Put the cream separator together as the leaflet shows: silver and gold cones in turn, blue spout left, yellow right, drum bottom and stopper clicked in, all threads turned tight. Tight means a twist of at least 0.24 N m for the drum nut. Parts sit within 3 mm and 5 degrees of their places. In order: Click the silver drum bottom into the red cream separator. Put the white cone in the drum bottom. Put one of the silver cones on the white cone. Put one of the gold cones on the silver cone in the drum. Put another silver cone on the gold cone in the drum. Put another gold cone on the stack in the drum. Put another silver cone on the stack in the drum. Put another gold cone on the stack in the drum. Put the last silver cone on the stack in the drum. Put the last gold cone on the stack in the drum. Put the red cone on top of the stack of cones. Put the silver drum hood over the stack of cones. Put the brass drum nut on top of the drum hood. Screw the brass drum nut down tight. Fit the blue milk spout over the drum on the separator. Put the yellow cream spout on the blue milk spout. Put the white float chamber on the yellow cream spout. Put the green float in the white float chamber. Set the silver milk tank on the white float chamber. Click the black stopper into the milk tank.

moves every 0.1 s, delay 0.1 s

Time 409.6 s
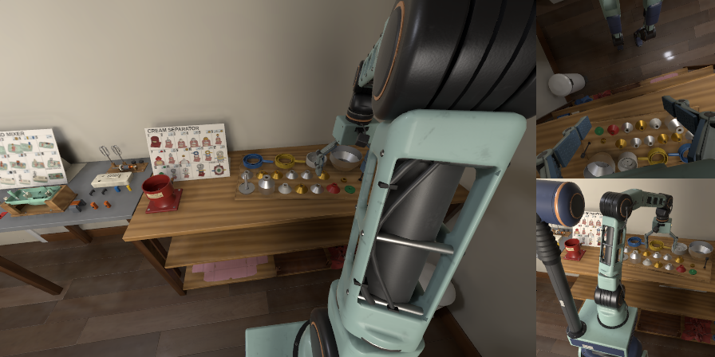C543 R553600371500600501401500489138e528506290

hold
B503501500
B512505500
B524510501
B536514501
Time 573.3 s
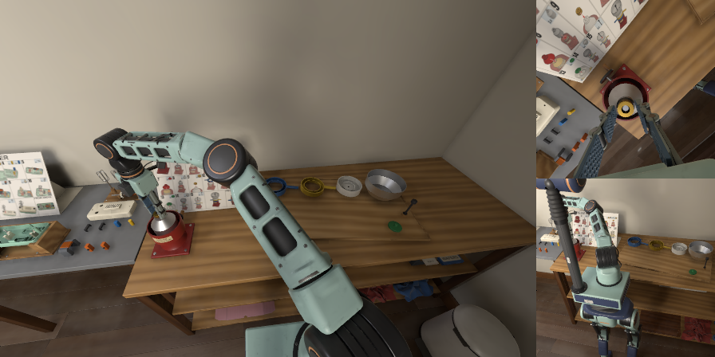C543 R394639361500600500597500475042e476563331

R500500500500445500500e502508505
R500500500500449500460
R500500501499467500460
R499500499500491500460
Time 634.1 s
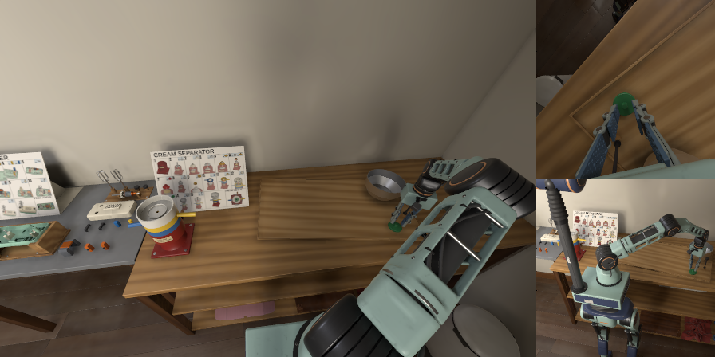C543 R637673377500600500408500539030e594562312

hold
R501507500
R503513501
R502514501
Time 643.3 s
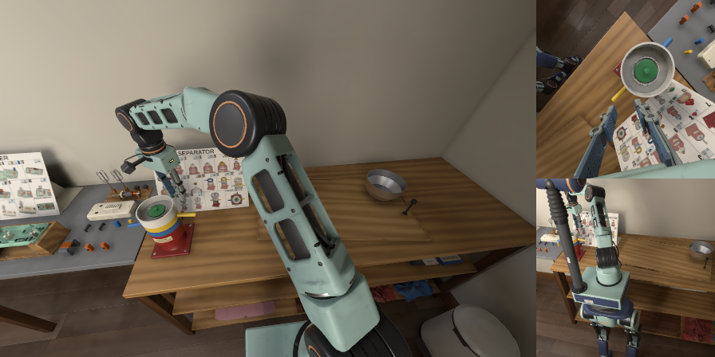C543 R420621369501600504408499539039e492532319

R553504515502500498500
R552505515502500498500
R552507515e530487497
R552508514502500499500e529489497
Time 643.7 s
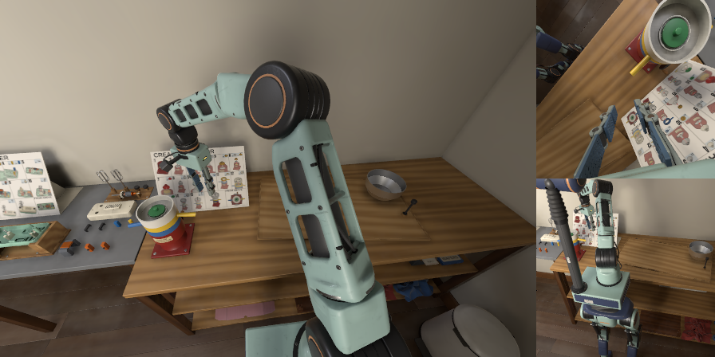C543 R443623376503600508408500539039e505524317

R553508515502500498500
R552507515502500498500
R552508515502500499500
R553508515502500499500
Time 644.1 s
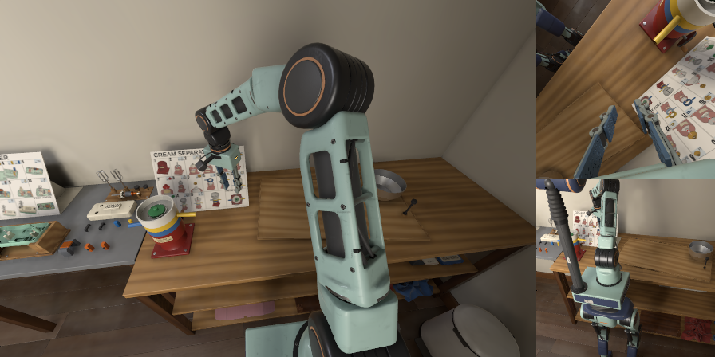C543 R466626382504599511408499539039e516520315

R553507514502500498500
R552507515502501498500
R552508515502501499500e522498499
R552508515503500499500e523499499
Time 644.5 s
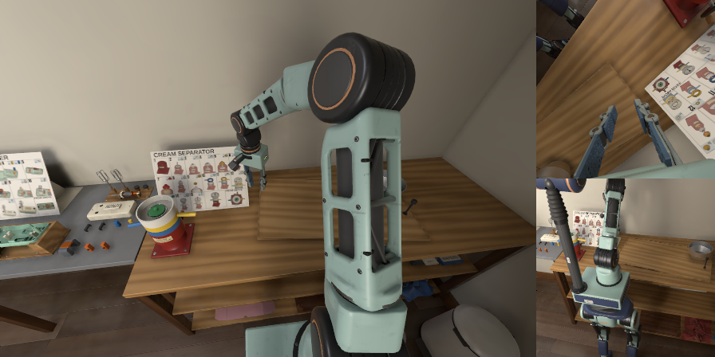C543 R489630389506599514408500539039e525518313

R552508515
R552507514502500499500
R551507515503500498500
R553508515503500498500
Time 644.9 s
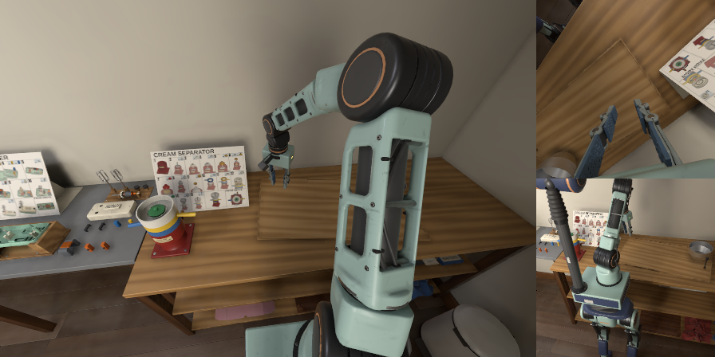C543 R512633396507598518408500539039e533518313

R552508515502500499500
R553508515502500499500
R552508515503500499500
R551508514503500499500e523508504
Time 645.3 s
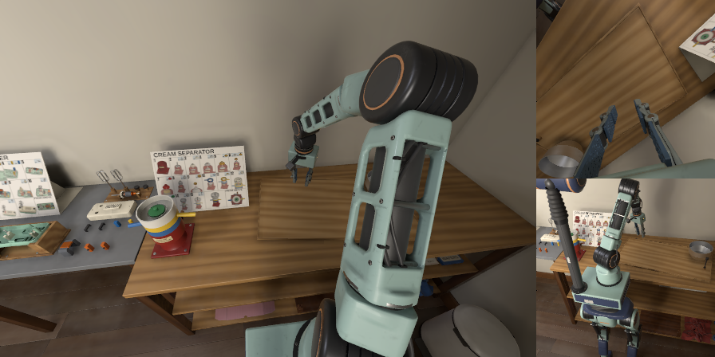C543 R535636402509597521408500539039e542521315

R551508515503500499500e525510505
R553508516503500498500e524512505
R551507515
R552507515502501499500
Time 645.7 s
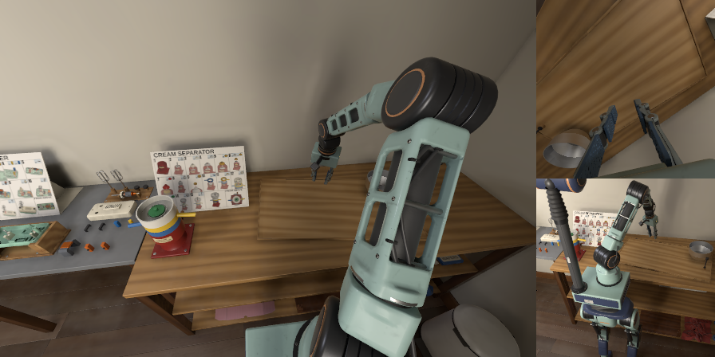C543 R557640409510597524408500539039e553526317

R552508515503501499500
R551508515503500499500
R552508515503500498500
R552508515503500498500
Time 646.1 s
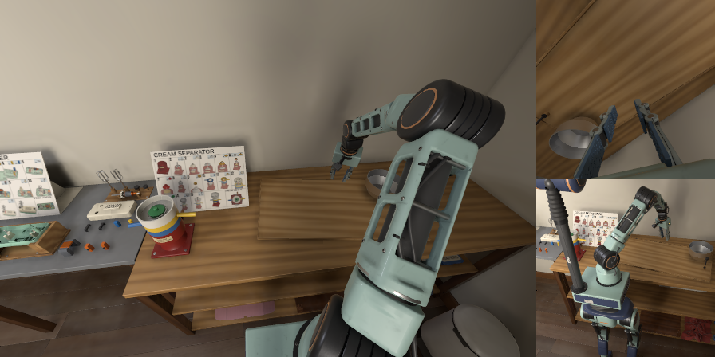C543 R580643416512596527408500539039e563534320

R552508515503500499500
R552509515503500499500e527527504
R552510515503500498500e526530504
R551510515503500498500e521531505
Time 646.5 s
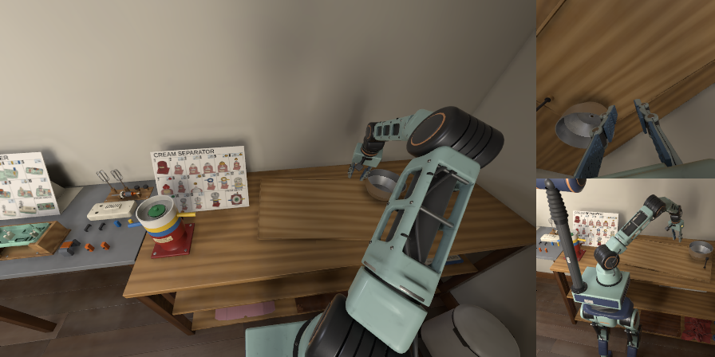C543 R602647422513594530408500539039e574546322

R551512515503500499500
R548514514503500499500
R536515511503500499500
R522513507
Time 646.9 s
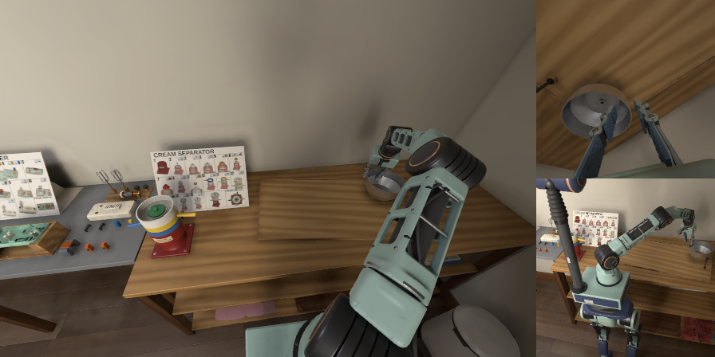C543 R622653427513593533408499539039e581563326

R510507504
hold
R500500500
hold
